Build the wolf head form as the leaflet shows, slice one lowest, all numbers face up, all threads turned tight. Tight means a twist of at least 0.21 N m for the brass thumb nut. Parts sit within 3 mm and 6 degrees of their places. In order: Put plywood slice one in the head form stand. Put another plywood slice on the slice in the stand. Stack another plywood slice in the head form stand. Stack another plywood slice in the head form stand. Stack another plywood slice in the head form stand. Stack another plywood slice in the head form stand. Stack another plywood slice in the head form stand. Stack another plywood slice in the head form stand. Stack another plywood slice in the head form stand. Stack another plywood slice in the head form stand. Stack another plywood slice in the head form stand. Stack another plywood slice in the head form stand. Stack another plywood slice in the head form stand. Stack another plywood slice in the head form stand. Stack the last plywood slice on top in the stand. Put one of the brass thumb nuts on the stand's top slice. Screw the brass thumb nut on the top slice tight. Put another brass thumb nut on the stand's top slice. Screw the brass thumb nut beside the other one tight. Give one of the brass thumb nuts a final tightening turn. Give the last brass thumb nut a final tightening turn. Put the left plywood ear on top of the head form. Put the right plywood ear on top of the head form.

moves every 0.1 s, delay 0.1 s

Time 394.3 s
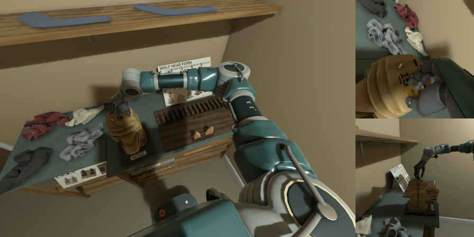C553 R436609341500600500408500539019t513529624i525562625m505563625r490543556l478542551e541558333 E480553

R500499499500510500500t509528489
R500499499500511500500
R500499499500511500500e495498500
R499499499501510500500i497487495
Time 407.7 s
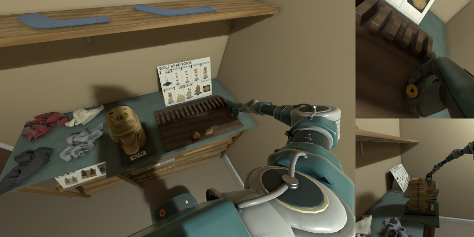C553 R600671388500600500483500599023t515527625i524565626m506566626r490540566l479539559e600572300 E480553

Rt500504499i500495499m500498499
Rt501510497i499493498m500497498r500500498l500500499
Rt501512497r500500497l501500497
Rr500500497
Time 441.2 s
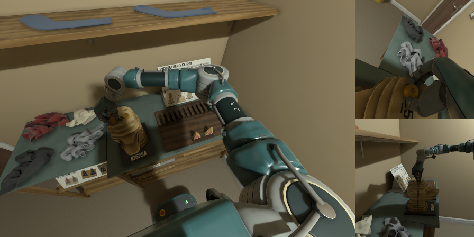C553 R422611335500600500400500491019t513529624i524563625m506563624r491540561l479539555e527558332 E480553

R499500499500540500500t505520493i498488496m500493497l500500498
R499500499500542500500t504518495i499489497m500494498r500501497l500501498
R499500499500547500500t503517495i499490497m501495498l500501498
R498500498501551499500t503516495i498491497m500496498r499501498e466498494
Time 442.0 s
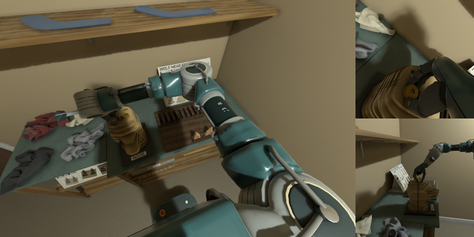C553 R422611335500600500471500596020t513527624i524563625m506562624r490541557l478541551e510556329 E480553

R499499499500555499500t501502500i500499500m500499500r500499500e454505477
R499499499500538499500t501500500i500501500m500501500e467494483
R499500498500497499500t502499500i500502500m500502500
R500500498500462500500i500503499m500502499
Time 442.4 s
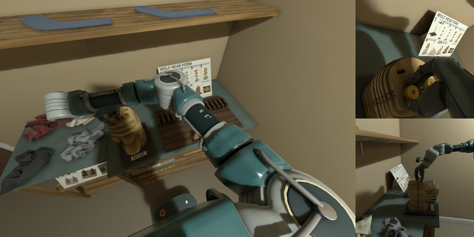C553 R422611335500600500540500591023t512526624i524563626m506564625r490541556l478541551e494557321 E480553

R502500499500448500500t501498500i500504500m500501499
R502499499500446500500t500497500m500502500
R501499498499446499500t500498499i500502500m500501500
R500500498499446499500e542496512
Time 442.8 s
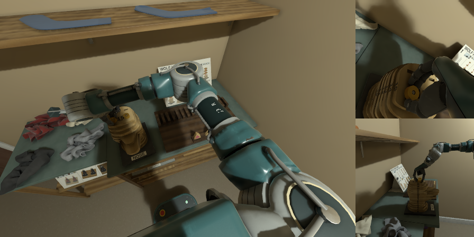C553 R422611335500600500486500599027t514524625i524567625m506566624r490541556l478541551e509555328 E480553

R500500498499447500500t500501500i500502500m500501500r500500503l500500502
R500500499499450501500t501501501m500502501r500499504l500499503
R500500499499455501500r500499507l501497504
R499500499499459501500t501501500l501498505e513504501
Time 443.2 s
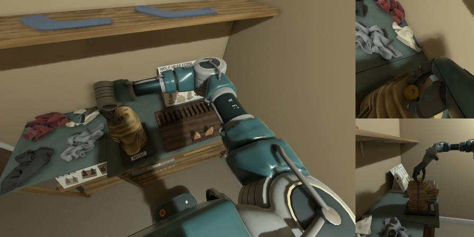C553 R422611334501600500415501553030t514523624i524569625m506568624r490541559l478541553e524554332 E480553

R499499499499461501500r500500504
R499499500499462501500l500500503
R500501499499462500500t500501500i500499500r500500502l500500502
R499499499500458500500t500505500i500495500m500495500e481524496
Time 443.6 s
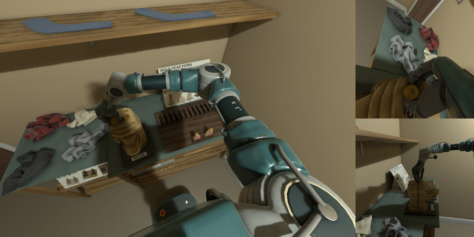C553 R422613335500600500400500497030t515524624i524569626m506569625r490540565l479539558e527559332 E480553

R499500498500454500500
R499500498500460501500t500505500i500495500m500495500
R499498498500478501500t500504499i500497499m500499499
Rt501515496i499493498m500496498r500501498l500501498
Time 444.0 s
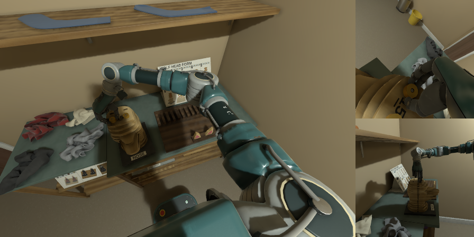C553 R422610335499600500420500440023t515527625i524566626m506564625r490540566l479539559e517564330 E480553

Rt502520494i499491497m500494497r500500497l501500497
Rt501516495i499492498m500495498r500500497l501501497
R499499498500509499500t502517494i499491497m500494497r500500497l501501498
R499500498500527499500t502518494i498490497m500493497r500500497l500500498
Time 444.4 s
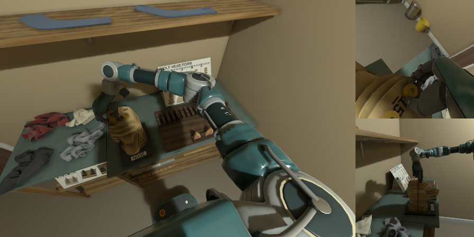C553 R422610334499600500423499436020t515529624i524565626m506563624r490540563l479539557e516564329 E480553

R500500498501541500500t503521493i498489496m500493497r500500497l500500498e529489507
R500499498501543500500t504524491i498488496m500492497r500500497l500500498
R499499498500540500500t505524491r500501497l500501498
R499500498500539500500l500501498e509492502
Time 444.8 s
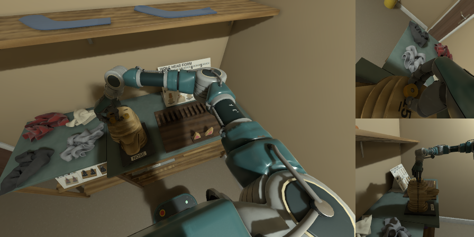C553 R422611335500600500402500480019t513530624i524564625m506563624r490540560l479540554e525560332 E480553

R499499498501540500500t506523492r500501498l500501498e503504500
R498499498501542500500t506522492i497489496
R498499498500546500500t506521493m500492497r499501499l500501499
R498499498501551500500
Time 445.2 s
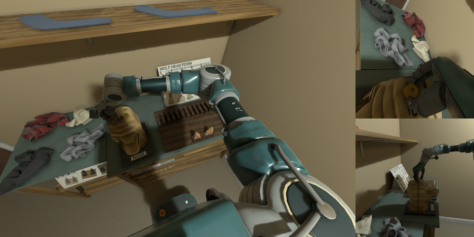C553 R422611334500600500408500538019t513530624i524564625m506563624r490541557l478541552e527559332 E480553

R497499498501554499500
R497499499501554499500t506521493m499493498r500501499
R497499499501554500500e455503486
R497499499501555500500
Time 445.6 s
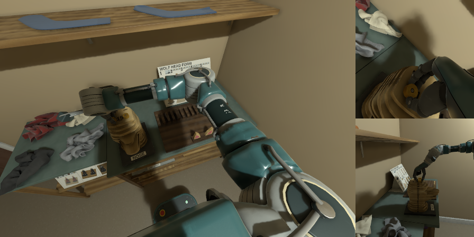C553 R422611334500600499451501587019t513529624i523564625m506562624r490542557l478542551e513561329 E480553

R497499500500555499500e451495479
R497499500500554499500t506520494i499491498m501495498e452488477
R498498500501540499500t503509498i500496499m500497499e466488482
R498498500501519499500t501500500i500501500m500499500
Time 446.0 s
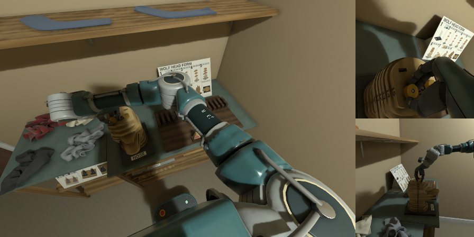C553 R422611335500600499528501596019t513529624i523564625m505562624r490542556l478542551e494559322 E480553

R498499501500491499500t501498500m499500500
R499499500500465500500t502498500i500502500m500501500
R500499500500450500500t502498500i500502500m500502500e540487522
R501499499500446500500t501498500i500503500m500502499
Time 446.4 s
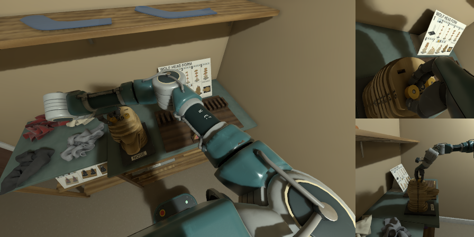C553 R422611335500600500530500595024t512526624i523565625m504565625r490542556l478542551e496557323 E480553

R501499498500445500500i500501500
R501500498500445500500e545495515
R501500499500446500500i500499500
R501500499499448500500t501500500i500501500m501501501r500498503l500500502
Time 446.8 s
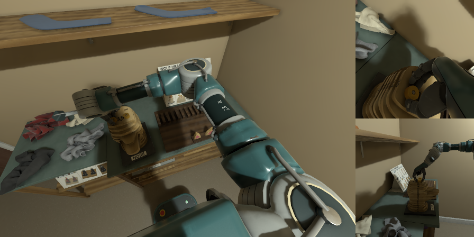C553 R422611334500600500453500588028t513524624i523568625m504567624r490542556l478542551e514553330 E480553

R500500499499452500500m501502501r500497503l500500503e528495506
R499499500500457501500r500499505l500499504
R499499500500460501500t501500500m501501500r500500504
R500500500499461500500m501501500r500499503l501497504
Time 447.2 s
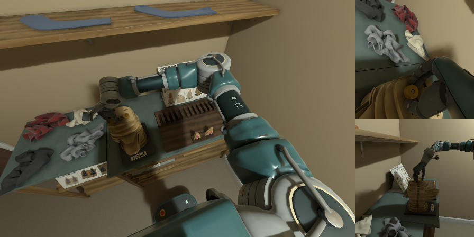C553 R422611334501600501407500536029t514524624i523568625m505568625r490540560l478542554e526551332 E480553

R500500500499462500500r500500502l501498503
R499499499500462501500t501502500i500499500m500498500r500500504l501499504
R498500498500458501500t500504500i500497500m500495500e481530494
R499500498500454500500l500500501
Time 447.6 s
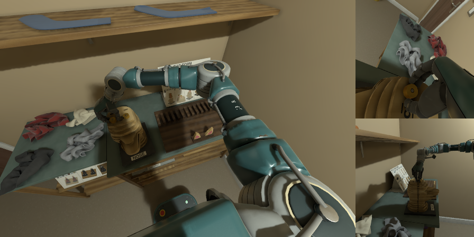C553 R422610335500600500402500480029t515524624i523568625m506569625r490540564l479539558e526557332 E480553

R499500498499464500500t500504500i500497500m500495500
R499499498500482500500t500498500i500496500m500495500
R500500498501494500500m500498500
Rt500502500i500501500
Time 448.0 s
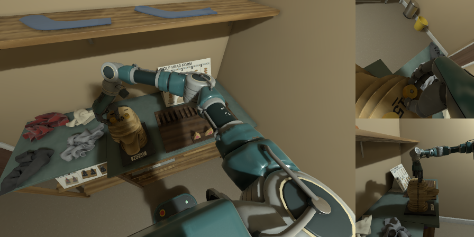C553 R422611334499600499422499437023t515526624i523565625m506563625r490540566l478539560e517565329 E480553

Rt501514497i500496499m500495498r500501498l500500499
Rt502524493i499491497m499490495r500500497l501500497
Rt503528490i498486495m499486493r500500497
R500499498500509500500r500500497l501501497
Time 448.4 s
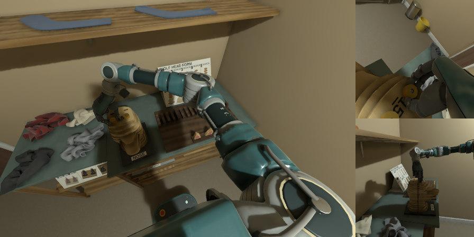C553 R422611334499600500423500436020t515528624i524564625m506562625r490540564l479539558e516565329 E480553

R500499498500521500500r500500497
R500499498500528500500m500487495r500500497l500500498
R500499498500530500500r500500497l500500498e519490505
R500500498500530500500
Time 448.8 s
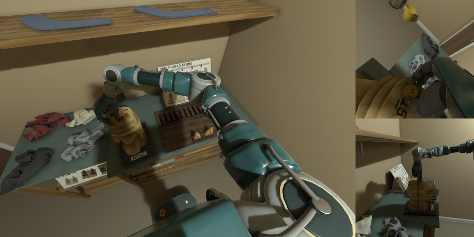C553 R422611334500600500412500452019t514529624i523564625m505561625r490540561l479540555e522564330 E480553

R500500498500530500500m500487494r500501497l500501498
R499500498500530500500
R499500498500530499500
R499500498500530499500r500501499l500501498
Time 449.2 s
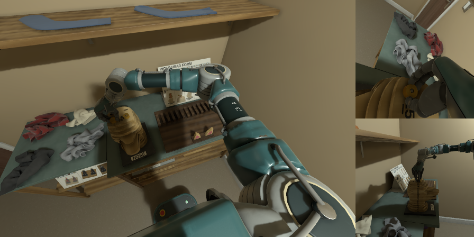C553 R422611335499600500400499499019t514529624i523563625m506561625r490541557l478541553e528558332 E480553

R499500498501530500500
R499500498501530500500e491494499
R499500498500530500500t505527490r499501499
R498500498500530500500
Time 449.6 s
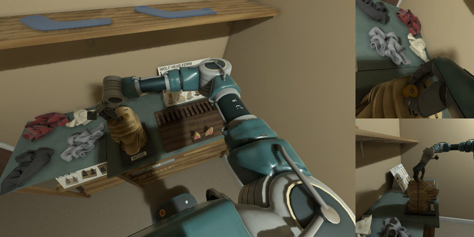C553 R422611335500600500409500542019t514529624i523564625m506561625r490542556l478542551e526555332 E480553

R498499498500530499500e480497497
R498499498500530499500
R498499498501530500500
R498499498501522500500
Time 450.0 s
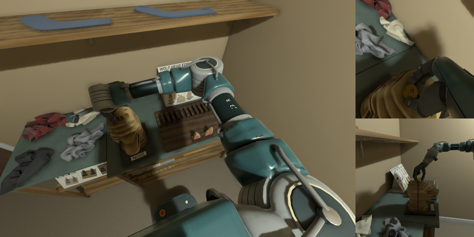C553 R422611335500600500436500577019t514528624i523563625m506561625r490542556l478542551e519553331 E480553

hold
hold
R500500499
hold
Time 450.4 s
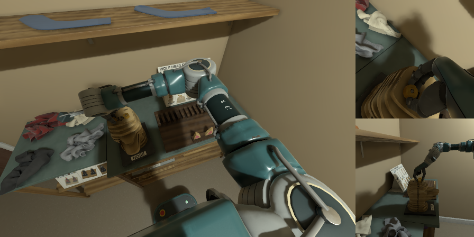C553 R422611335500600500451500587019t513528624i523563625m506561625r490542556l478542551e515554330 E480553

Rt507527490i498487496r500501500
hold
hold
hold
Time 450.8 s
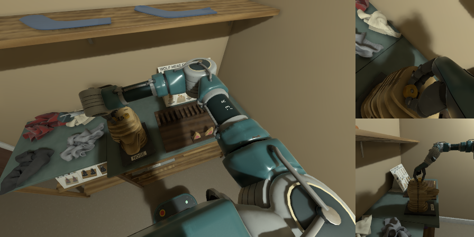C553 R422611335500600500451500587019t514528624i524563625m506561625r490543556l478542551e516554330 E480553

hold
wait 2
R498499499500497500500t504517495i499492497m500492496
R497499499500495500500t501503500i500499500m500499500
Rt500499500i500501500m500501500
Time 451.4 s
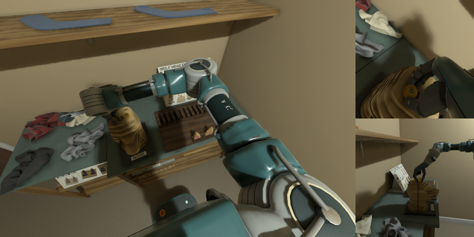C553 R422611335500600500449500586020t515528624i524563625m506561625r490543556l478542551e516554331 E480553

R498500498500497500500t500499500i500502500m500502500
R498500498500482500500t500499499i500502500m500502500
R499500498500465500500t500499499i500503500m500503500
R501500499500457500500t500498500i500503500m500504500e528500505
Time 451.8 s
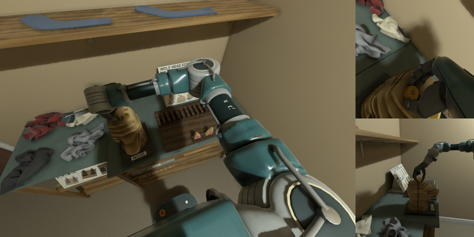C553 R422611335500600500433500574026t514524624i524566625m506564625r490543556l478542551e519554331 E480553

R501499499500455500500t500498500i500502500m500503500
R500499499500457501500t500499500m500502500r500500501l500500501e512495502
R499499499499461501500t501501500i500501500m500502500r500497503l500499504
R499499499499462500500r500497504l501497504
